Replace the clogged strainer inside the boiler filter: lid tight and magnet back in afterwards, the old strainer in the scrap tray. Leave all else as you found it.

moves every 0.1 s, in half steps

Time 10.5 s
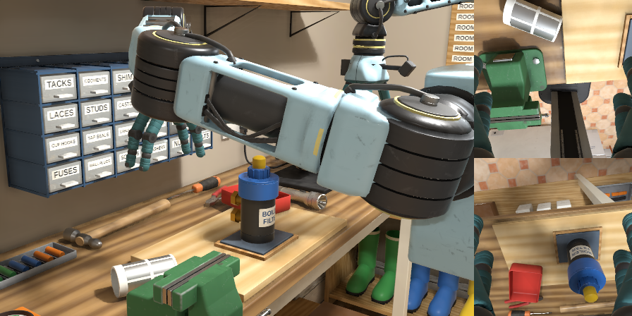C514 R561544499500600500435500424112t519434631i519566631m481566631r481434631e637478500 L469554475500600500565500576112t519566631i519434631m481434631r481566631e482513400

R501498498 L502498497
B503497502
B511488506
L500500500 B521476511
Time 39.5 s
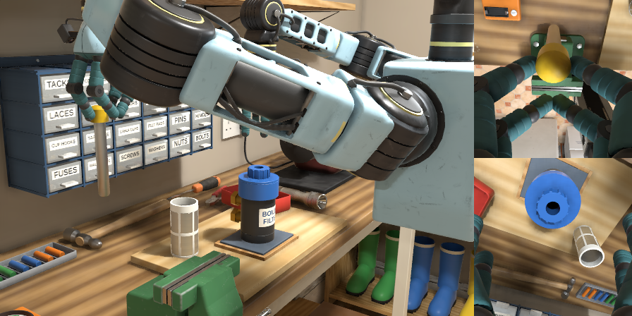C514 R512548516500600500481500402112t519434631i519566631m481566631r481434631e573515555 L451530445500600501554499584022t519519630i519481631m481494627r481506627e481504381

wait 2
R504520501t500508500i500492500m500492500r500508500e503502503
R504546501t500512500i500488500m500488500r500512500e510502507
R504578501t500511500i500489500m500489500r500511500e510516510
R504600501t500507500i500493500m500493500r500507500
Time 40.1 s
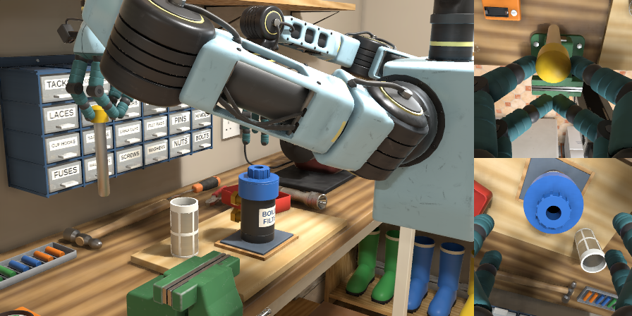C514 R512552516500600500481500402098t519443631i519558632m481558632r481442632e575516556 L451530445500600501554499584022t519519630i519481631m481494627r481506627e481504381

R504614501t500507501i500489502m500489502r500511502
R504616501t500503500i500497500m500497500r500503500 Lt500487496i500521491
R506602500t500507501i500489501m500489501r500511501
R504582498t500516500i500475499m500475499r500525499
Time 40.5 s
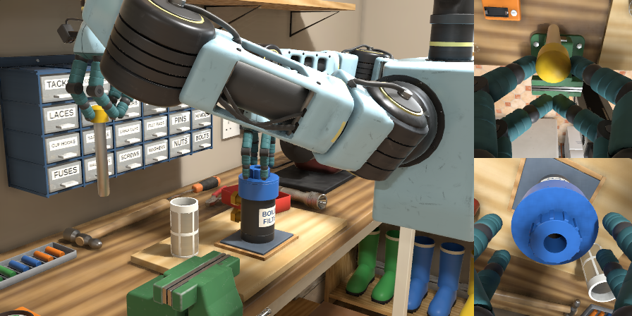C514 R512570516501600500481500402083t519450632i519549632m481549632r481451632e576523558 L451530446500600501554499584022t519519630i519481631m481494627r481506627e481504381

R504550498t500502500i500497500m500497500r500503500
Rt500495499i500505499m500505499r500494499
R506520503t500493499i500507498m500507498r500493498
R503508503t500495499i500506498m500506498r500494498
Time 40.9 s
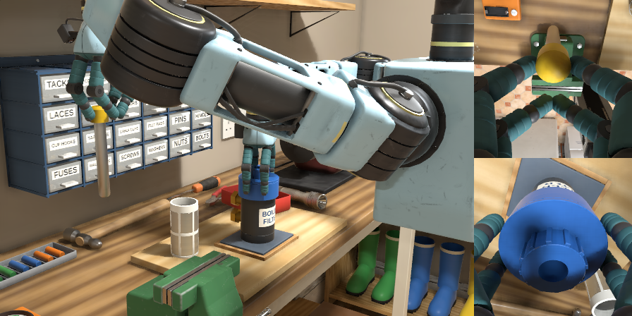C514 R512579516500600500481500402082t519451631i519549632m481549632r481451632e576526558 L451530445500600501553499584022t519519631i519481631m481494627r481506627e481504381

Rt500498499i500502499m500502499r500497499
Rt500501500r500499500
Rt500501500r500501500
hold
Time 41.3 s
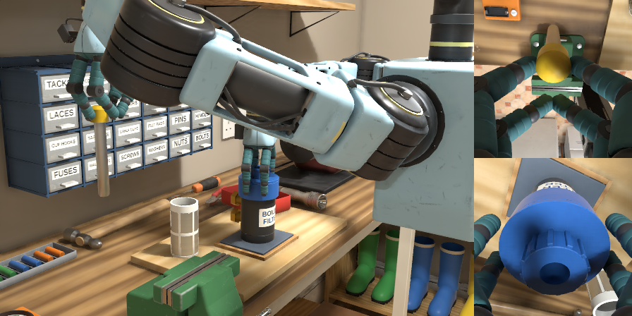C514 R512579516500600500481500402086t519449631i519551631m481551631r481448631e576526558 L451530445500600501554499584022t519519631i519481631m481494627r481506627e481504381

R503498500
hold
R503498500
hold
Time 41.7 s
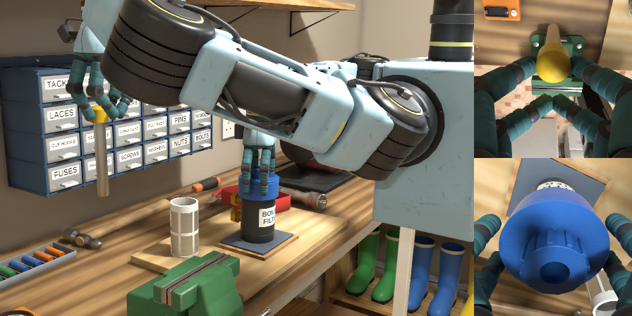C514 R512579516500600500481500402086t519449631i519551631m481551631r481449631e576526558 L451530446500600500554499584022t519519631i519481631m481494627r481506627e481504381

hold
Rt500505500i500494500m500494500r500506500
R501498499
Rt500505500i500494500m500494500r500506500
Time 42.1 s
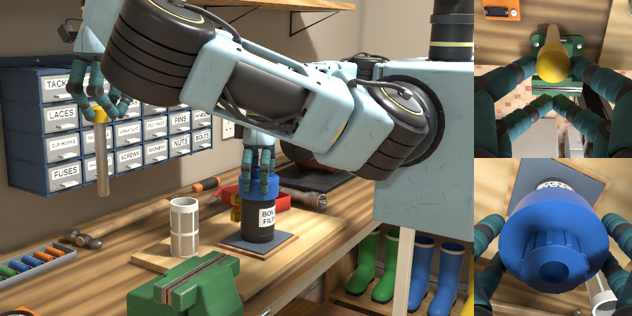C514 R512578516500600500481500402078t519453631i519547631m481547631r481453631e576526558 L451530445500600501554499584022t519519631i519481631m481494627r481506627e481504381

Rt500505500i500494500m500494500r500506500
Rt500502500i500497500m500497500r500503500
Rt500512500i500481500m500482500r500519500
Rt500523498i500465495m500465495r500535495
Rt500530495i500455489m500455489r500546489
hold
Ri500456489m500456489
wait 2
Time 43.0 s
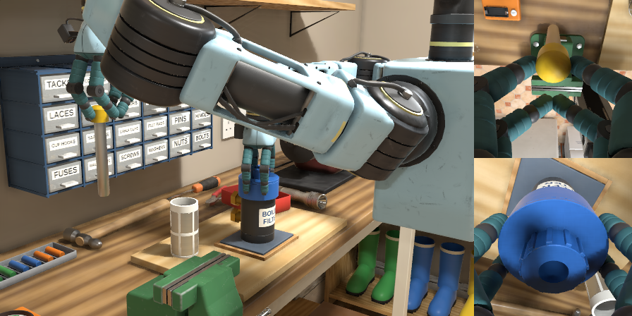C514 R512578516500600500482500402071t519457631i519544631m481544631r481456631e576526558 L451530446500600500554499584022t519519631i519481631m481494627r481506627e481504381

R503500500501490501500
R503500500501476501500
R503498500500450500500
R503498500501422499500
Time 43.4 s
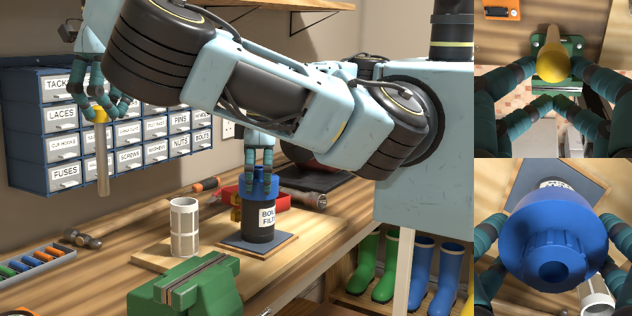C514 R512578516500600500493500400071t520457631i519544631m481544631r481457631e576526558 L451530445500600501554499584022t519519631i519481631m481494627r481506627e481504381

R503498500501390499500
R504498498500366500500
R504498498500350500500
R504498498501344501500
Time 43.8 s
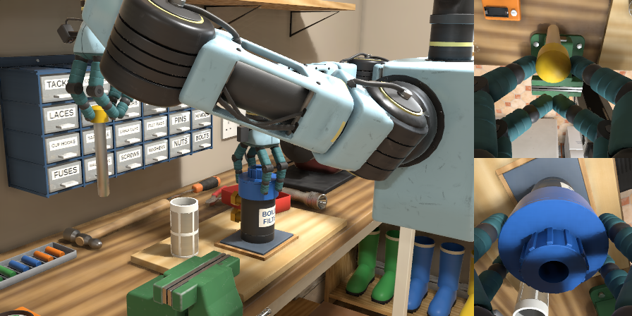C514 R512578516500600500565500424071t520457631i519544631m481544631r481457631e576527558 L451530446500600500554499584022t519519631i519481631m481494627r481506627e481504381

R504498498501342501500
R504498498501340501500e499494499
R503498500500340500500
R503498500501340501500
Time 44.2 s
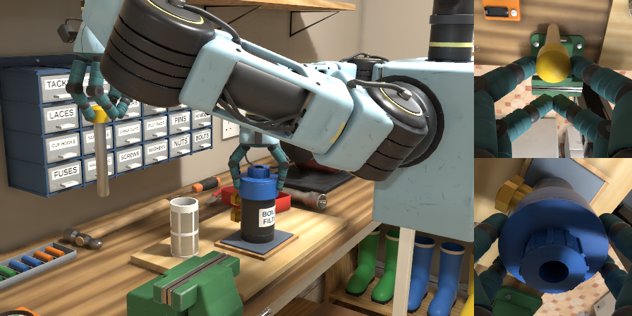C514 R512578516500600500600500504071t520457631i519544631m481544631r481457631e576527558 L451530445500600501553499584022t519519631i519481631m481494627r481506627e481504381

R503498500501342501500
R503498500501342501500
R504498501500342500500
R504498501500342500500
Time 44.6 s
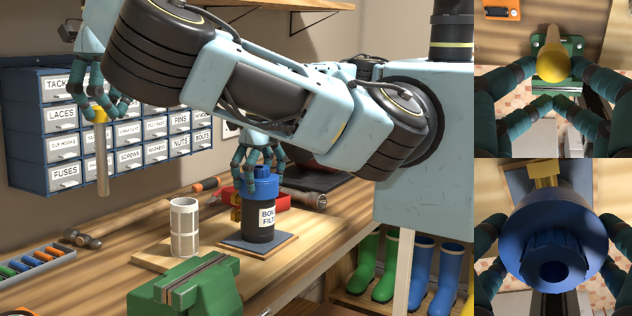C514 R512578516500600500560500580071t520457631i519544631m481544631r481457631e575527558 L451530445500600501554499584022t519519631i519481631m481494627r481506627e481504381

R504498501500342500500
R504498501500340500500
R504498501499340501500
R504498501499340501500
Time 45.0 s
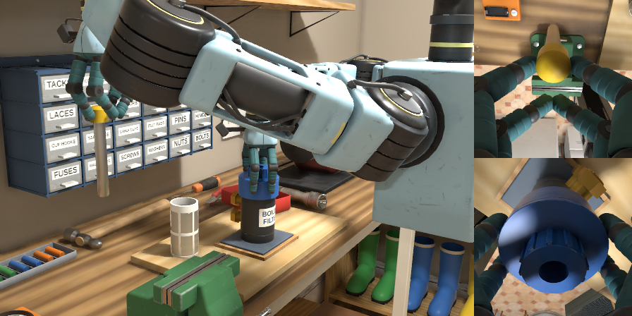C514 R512578516500600500486500599071t520457631i519544631m481544631r481457631e575528558 L451530445500600501554499584022t519519631i519481631m481494627r481506627e481504381

R503498500500342500500e500498500
R503498500500342500500
R503498500500342500500
R503498500500350500500
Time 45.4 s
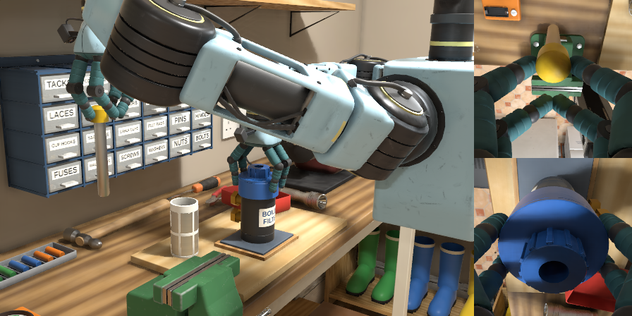C514 R512578516500600500409500541071t520457631i519544631m481544631r481457631e575527558 L451530445500600501554499584022t519519631i519481631m481494627r481506627e481504381

R503500500500390500500i501456489m501456489r501543489
Ri501456489m501456489r501543489
Ri501456489m501456489r501543489
Ri501456489m501456489r501543489
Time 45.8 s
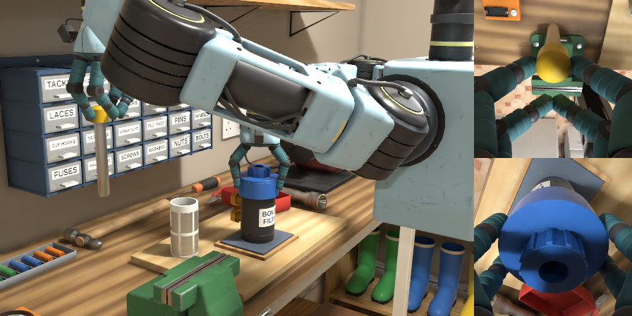C514 R512578516500600500400500506071t520457631i519544631m481544631r481457631e576528558 L451530445500600501554499584022t519519631i519481631m481494627r481506627e481504381

Ri501456489m501456489r501543489
Ri501456489m501456489r501543489
Rt499514500i501477498m501476498r501523498
R503500500500502500500t501500500i500501500m500499500r500501500
R503500500500510500500t500498500i500502500m500502500r500498500
R503500500500520500500t500496500i500504500m500504500r500496500
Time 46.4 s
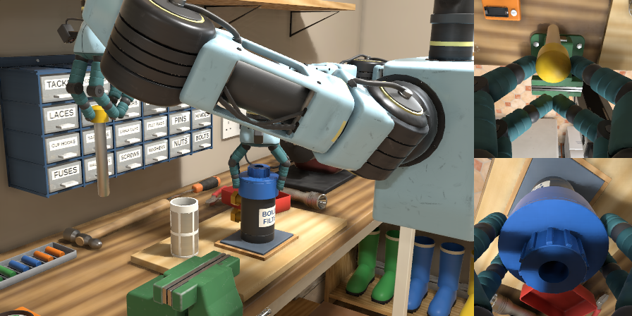C514 R512578516500600500400500507075t520455631i519546631m481546631r481455631e576528558 L451530446500600501554499584022t519519631i519481631m481494627r481506627e481504381

R503500500500548500500t499493500i500506500m500506500r500494500
R503498500500588500500t499493500i500506500m500506500r500494500
R503498500499622501500t499497500i500503500m500503500r500497500
R503498500499642501500i500501500m500501500e499496499
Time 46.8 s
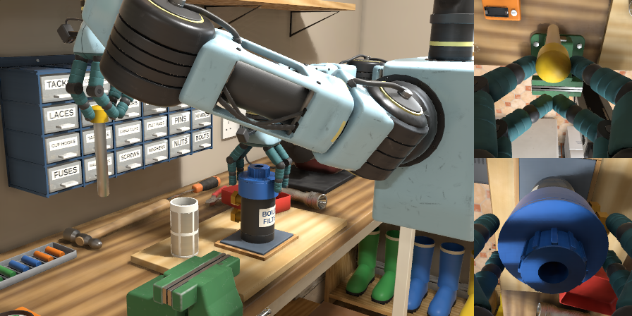C514 R512578516500600500416500554087t519448631i519552631m481551631r481449631e575528558 L451530445500600501554499584022t519519631i519481631m481494627r481506627e481504381

R503500500499650501500i500499500m500499500
R504498501500652500500
R504500501500654500500
R504498501500654500500
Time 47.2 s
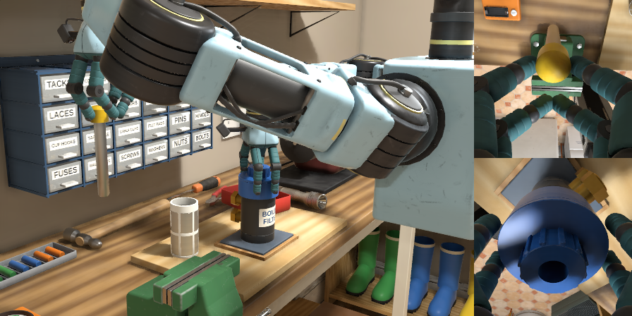C514 R512578516500600500486500599086t519449631i519551631m481551631r481449631e576527558 L451530445500600501554499584022t519519631i519481631m481494627r481506627e481504381

R503498500500652500500
R503498500500652500500e499494499 Le500500506
R503500500500652500500
R503500500501654501500
